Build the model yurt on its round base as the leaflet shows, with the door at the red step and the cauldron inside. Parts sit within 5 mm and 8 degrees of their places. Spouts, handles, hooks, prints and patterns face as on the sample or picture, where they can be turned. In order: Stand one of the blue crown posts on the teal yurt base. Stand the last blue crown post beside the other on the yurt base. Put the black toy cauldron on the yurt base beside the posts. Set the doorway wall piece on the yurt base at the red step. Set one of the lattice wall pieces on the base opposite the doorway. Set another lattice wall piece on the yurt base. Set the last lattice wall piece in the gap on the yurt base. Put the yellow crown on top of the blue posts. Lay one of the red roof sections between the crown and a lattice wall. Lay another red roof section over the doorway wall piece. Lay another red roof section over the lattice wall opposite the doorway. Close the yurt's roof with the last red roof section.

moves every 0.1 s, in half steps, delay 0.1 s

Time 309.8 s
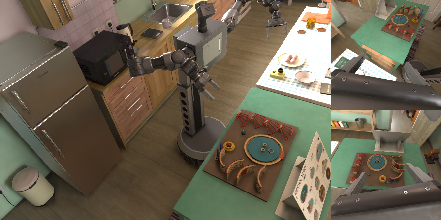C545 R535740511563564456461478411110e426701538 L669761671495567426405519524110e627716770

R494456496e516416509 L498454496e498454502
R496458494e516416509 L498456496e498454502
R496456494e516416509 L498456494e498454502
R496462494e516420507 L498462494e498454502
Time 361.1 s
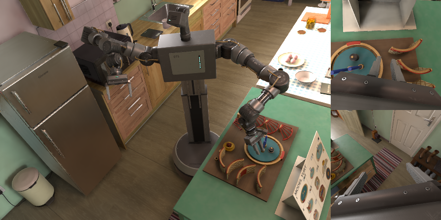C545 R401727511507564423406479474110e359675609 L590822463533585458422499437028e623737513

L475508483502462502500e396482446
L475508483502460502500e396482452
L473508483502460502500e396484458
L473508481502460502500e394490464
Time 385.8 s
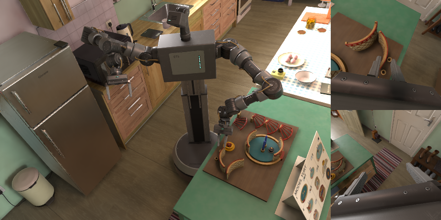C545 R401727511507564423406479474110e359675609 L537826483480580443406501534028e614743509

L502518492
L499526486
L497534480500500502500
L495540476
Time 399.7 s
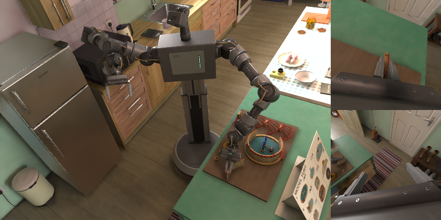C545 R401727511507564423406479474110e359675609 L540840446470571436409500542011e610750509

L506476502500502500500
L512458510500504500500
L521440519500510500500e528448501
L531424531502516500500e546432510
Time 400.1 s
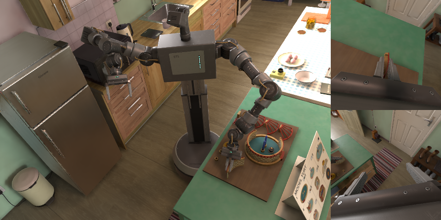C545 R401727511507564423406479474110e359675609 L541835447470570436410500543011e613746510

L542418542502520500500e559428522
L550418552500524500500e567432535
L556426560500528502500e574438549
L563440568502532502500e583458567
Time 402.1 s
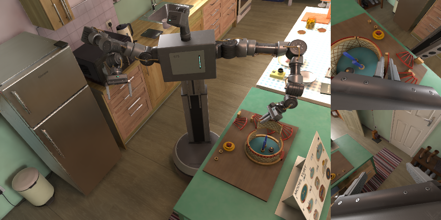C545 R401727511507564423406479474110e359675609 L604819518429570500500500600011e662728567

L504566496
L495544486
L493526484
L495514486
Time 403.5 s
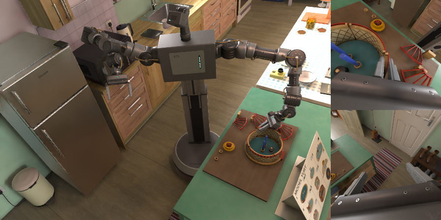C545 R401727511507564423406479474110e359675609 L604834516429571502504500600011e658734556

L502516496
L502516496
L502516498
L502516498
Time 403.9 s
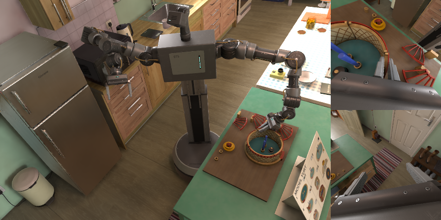C545 R401727511507564423406479474110e359675609 L603836515429571502503500600011e657735555

L502514498
hold
hold
L504504498
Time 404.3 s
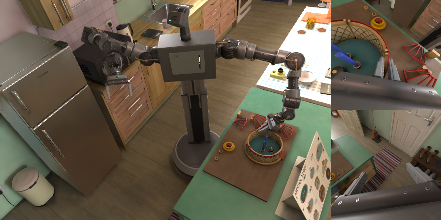C545 R401727511507564423406479474110e359675609 L603837515429571502503500600011e656736554

hold
hold
L502504500
L502504500500500500517
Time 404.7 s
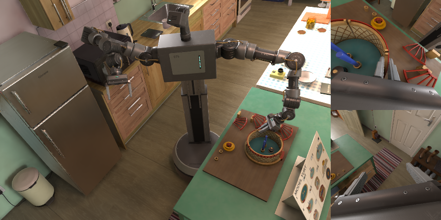C545 R401727511507564423406479474110e359675609 L603837515429571502504500600011e656736554

hold
hold
hold
hold
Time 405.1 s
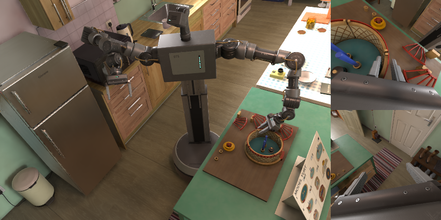C545 R401727511507564423406479474110e359675609 L603837515430571502504500600028e656736554

L506502498
L508500498
L516490497
L524480497502500502500
L530472497
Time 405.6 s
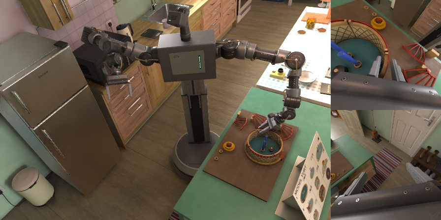C545 R401727511507564423406479474110e359675609 L605836515430571502504500600028e657735555

L530472499
L524478497
L516486497500502500540
L506494498500498500540
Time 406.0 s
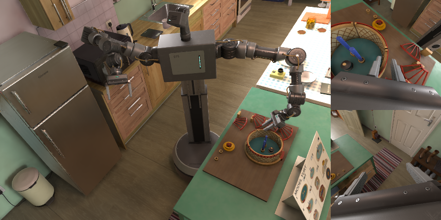C545 R401727511507564423406479474110e359675609 L610830515429570502503500600028e658732558

L494500496500492500537
L480504495500484498500
L466504493500476498500
L456500492500468498500
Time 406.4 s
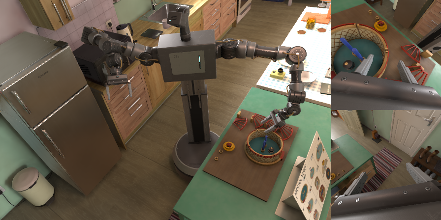C545 R401727511507564423406479474110e359675609 L608829515430571499498500600071e659732561

L450498492502462496500
L446498492502460496500
L446500492500460498500
L448500492500460498500
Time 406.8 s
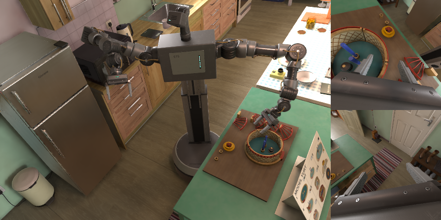C545 R401727511507564423406479474110e359675609 L598828513434573483474499597071e661731567

L450500492502462496500
L448500492502462496500
L448500492502460498500
L448502494502460498500
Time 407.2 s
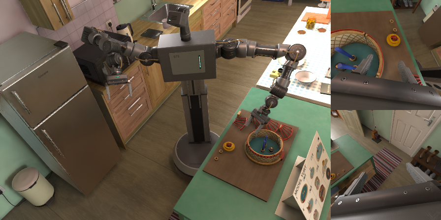C545 R401727511507564423406479474110e359675609 L587827512443575466448500586071e661732567

L448502494502462498500
L450506494502462496500
L452510494504462496500
L450516494504460498500
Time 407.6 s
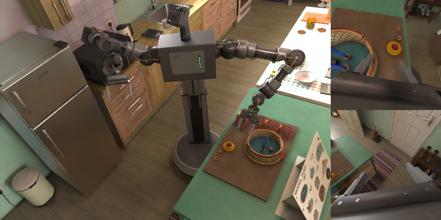C545 R401727511507564423406479474110e359675609 L575827511456577453427500568071e658737560

L450522494502460498500
L450528496502460498500
L450530496504460498500
L452530496504464498500
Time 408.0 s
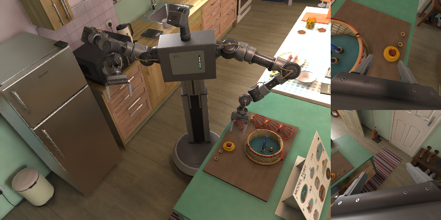C545 R401727511507564423406479474110e359675609 L564830510472578444410500545071e650749547

L458526494502468498500e420604463
L470520491500474500500e432610497
L488516490500484500500e445600520
L502512490500492498500e463572522
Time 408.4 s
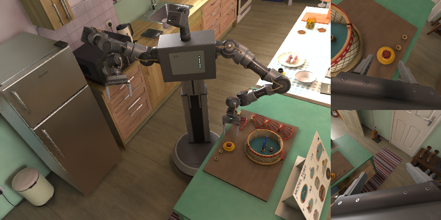C545 R400727511507564424406479474110e359675609 L555835509486579441403500523071e637767541

L510508488e474542511
L507504480e474532503
L501504474496500500500e453562514
L505512482500498498500e433590531
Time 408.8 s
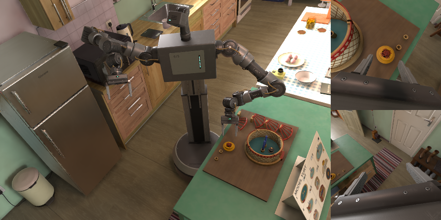C545 R401727511507564423406479474110e359675609 L554835510489580441402501519071e634777546

L514518491502496498500e439578532
Le461546520
L517516485
hold
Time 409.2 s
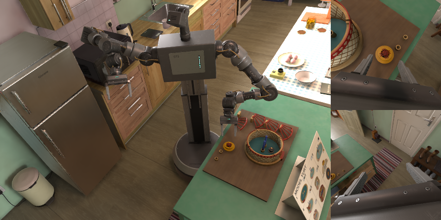C545 R400727511507564423406479474110e359675609 L553835510491580441401501517071e626789553

hold
hold
hold
hold
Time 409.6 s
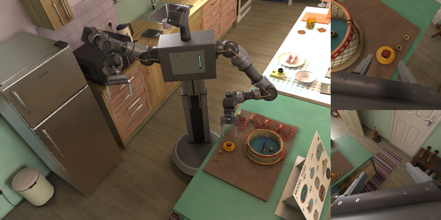C545 R401727511507564423406479474110e359675609 L554836510491580440401502517071e626790554

hold
Le483522515
Le483532535
Le486532543
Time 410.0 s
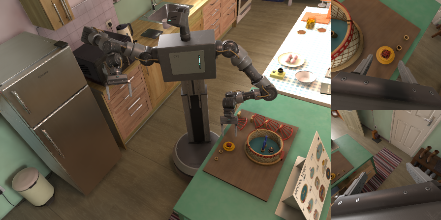C545 R401727511507564423406479474110e359675609 L554836510491580440401502517071e626791555

Le488528541
Le486528541
Le484528541
L513514485e482526539
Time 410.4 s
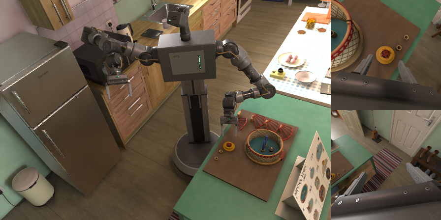C545 R401727511507564423406479474110e359675609 L554836510491580440401502517071e626795565

Le480526539
L516512487e477526537
Le475526537
L513510483e485516527
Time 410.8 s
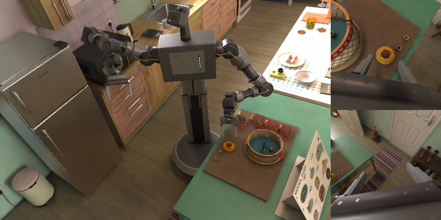C545 R401727511507564423406479474110e359675609 L554836510491580440401502517071e624799575

L507510476498502502500e514490497
L507518476498502504500e537468473
L507530476500502504500e531474467
L505538476504502504500e503494476
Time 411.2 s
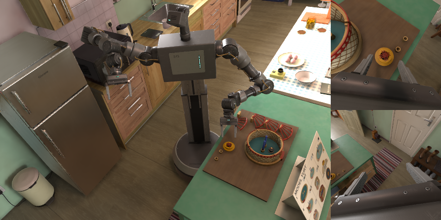C545 R400727511507564423406479474110e359675609 L553837508490579440402501517071e628797577

L501542472504502504500
L497544472502502504500
L493542474
L495536476502502502500
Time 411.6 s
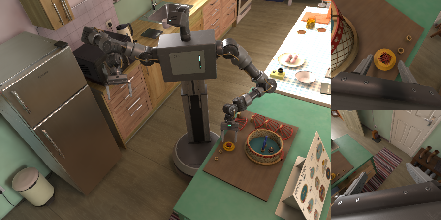C545 R401727511507564423406479474110e359675609 L553845503488580441402499518071e629796575

L499528480
L501518486
L502510494
hold
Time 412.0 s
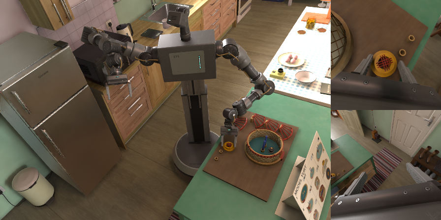C545 R401727511507564423406479474110e359675609 L551851500487580442402498519071e626797573

hold
L504502498500500500460
L504502496500500500460
L504502496500500500460
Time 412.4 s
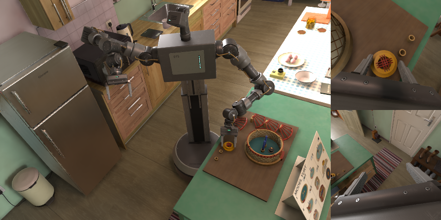C545 R401727511507564423406479474110e359675609 L551851500487580442402498519071e626797573

L504502496500500500490
L504500498500500500490
L504494498500500500490
L506482496500502500490
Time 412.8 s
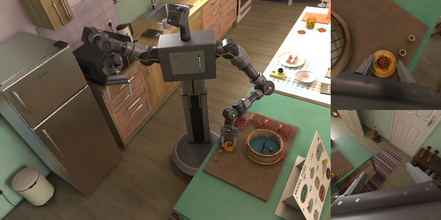C545 R401727511507564423406479474110e359675609 L551851500487580442402498519064e626797573

L512466494500504502500
L520452491500508502500
L532442489500514500500e528464449
L546438488500520500500e541438430
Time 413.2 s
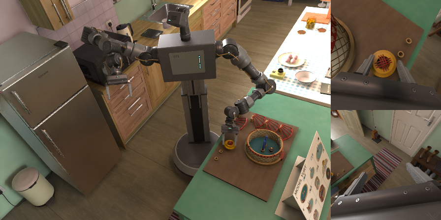C545 R401727511507564423406479474110e359675609 L553844499485580442402498522064e629795572

L560436488502524500500
L568436487502528500500
L575442485502532500500
L577452483500534500500
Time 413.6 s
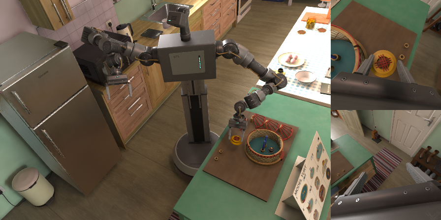C545 R401727511507564423406479474110e359675609 L563829496476580445407498538064e642778563

L579466483500536502500
L581476483500538502500
L583480481500538502500
L581482481500538500500
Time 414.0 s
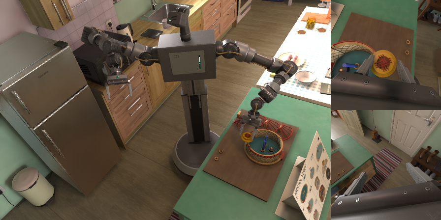C545 R401727511507564423406479474110e359675609 L578820493463580453420498560064e654759567

L581486481500536500500
L579490483500536500500
L569500485500532502500
L558508488500526502500
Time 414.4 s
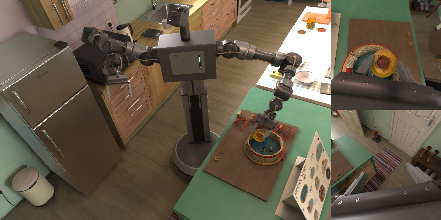C545 R401727511507564423406479474110e359675609 L595817489452580464438498579064e658749568

L538514492500518500500
L522514495500510500500
hold
L504508498
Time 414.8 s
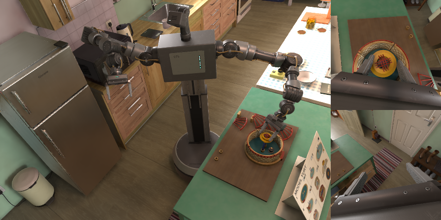C545 R401727511507564423406479474110e359675609 L603818488446579471450498587064e658749566

hold
hold
hold
L502504502500500498500
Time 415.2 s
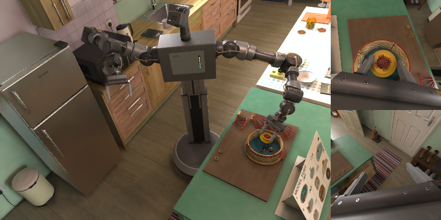C545 R401727511507564423406479474110e359675609 L603818487446579471450498587064e658749566

L502504506498502494500
L500504508498502492500
L500504510498500492500
L500506508498500492500
